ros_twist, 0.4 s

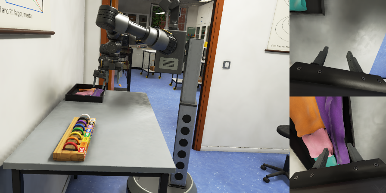R 565 -4 72, 17 5 -98, -96 -24 -18, 57. L 381 258 182, 0 0 -100, -100 -5 0, 56. Base. Camera -24 1655 464, 13 -96 -25, -98 -16 9

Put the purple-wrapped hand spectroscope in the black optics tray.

right_twist: {linear: {x: -0.009, y: -0.003, z: 0.070}, angular: {x: -0.04, y: 0.10, z: 0.00}}
right_gripper: {position: 0.063}
left_twist: {linear: {x: 0.000, y: 0.000, z: 0.000}, angular: {x: 0.00, y: 0.00, z: 0.00}}
left_gripper: {position: 0.056}
cmd_vel: {linear: {x: 0.000, y: 0.000}, angular: {z: 0.000}}
